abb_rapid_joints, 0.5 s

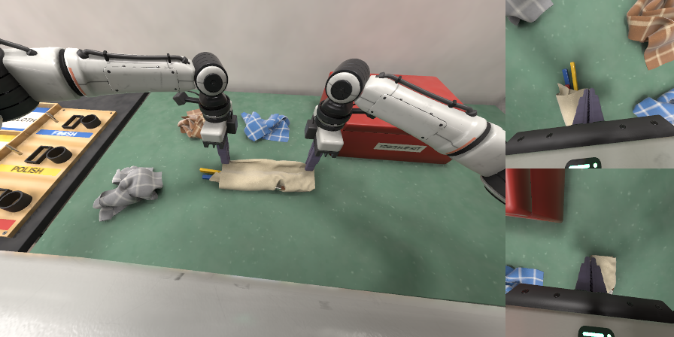R joints 73 31 -73 95 76 -98 -28, 477 -132 839, 0 0 -100, -100 2 0, 2. L joints 94 30 -102 94 93 -80 -28, 478 127 837, 0 0 -100, 100 -2 0, 2. Torso joints 309. Base. Head 6 54. Camera 142 7 1268, 58 6 -81, 10 -99 0
T_ROB_R: MoveAbsJ [72.6,30.8,-73.2,95.3,75.6,-98.4,-27.9], vmax, fine, tool0;
T_ROB_R: g_MoveTo 2.1;
T_ROB_L: MoveAbsJ [94.2,30.2,-102.4,94.2,92.8,-79.7,-27.6], vmax, fine, tool0;
T_ROB_L: g_MoveTo 1.8;
Set_torso [309.2];
Set_base [0.0,0.0,0.0];
Set_head [5.8,54.4];

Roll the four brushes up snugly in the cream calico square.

T_ROB_R: MoveAbsJ [77.8,33.3,-72.7,102.1,82.0,-102.2,-22.6], vmax, fine, tool0;
T_ROB_R: g_MoveTo 0.0;
T_ROB_L: MoveAbsJ [98.5,33.1,-99.5,100.6,96.5,-84.3,-24.4], vmax, fine, tool0;
T_ROB_L: g_MoveTo 0.0;
